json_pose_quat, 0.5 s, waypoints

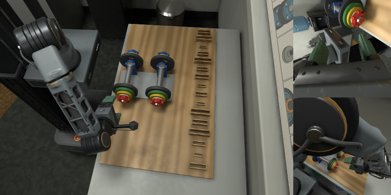R 348 -240 219, 2 87 -50, 18 -50 -85, 70. Base. Camera 575 -585 1006, -12 45 -89, 99 12 -7
{"arm": {"position": [0.348, -0.240, 0.219], "rotation": [0.497, -0.863, -0.071, -0.055], "gripper": 0.070}, "base": [0.000, 0.000, 0.000]}

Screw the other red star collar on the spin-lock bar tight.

{"done": true}
